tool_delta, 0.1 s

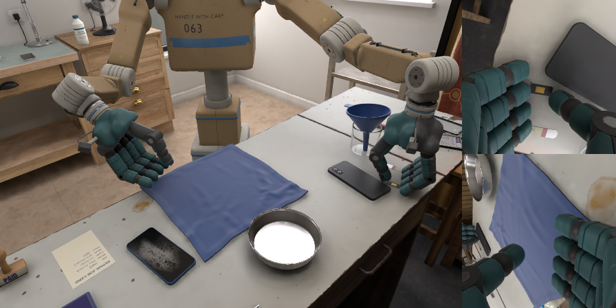R -214 463 663, 70 67 -25, -63 75 23, 36, tips 0 -32 180, 43 30 183, 14 30 183, -14 30 183, -43 30 183. L 395 523 649, -3 100 1, -89 -3 45, 22, tips 0 26 181, 43 -22 183, 14 -22 183, -14 -22 183, -43 -22 183. Camera 550, -3 55 83, 100 6 0

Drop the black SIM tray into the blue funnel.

R500500500500500500501t500500500i500500500m500500500r500500500l500500500 L499501505499500500494t500495500i500502500m500502500r500502500l500502500
